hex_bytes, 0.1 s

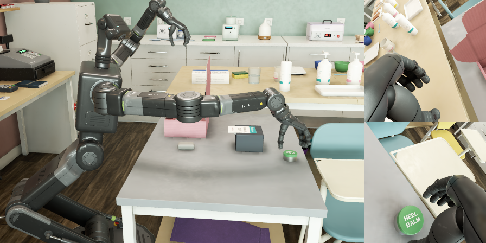R 418 587 1433, 0 100 0, 95 0 30, 76, tips 15 1 124, 21 92 125, 4 92 125, -12 93 122, -27 94 107. L -18 288 2062, 0 100 0, -100 0 -4, 45, tips 15 -17 124, 21 -77 125, 4 -77 125, -12 -77 122, -27 -79 109. Base. Camera 651, 0 32 95, 100 1 0

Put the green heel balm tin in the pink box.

8057FC844800800800350800800800800800800800800800800800800800800800800800800800800800879800800800800800800800800800800800800800800800800800800
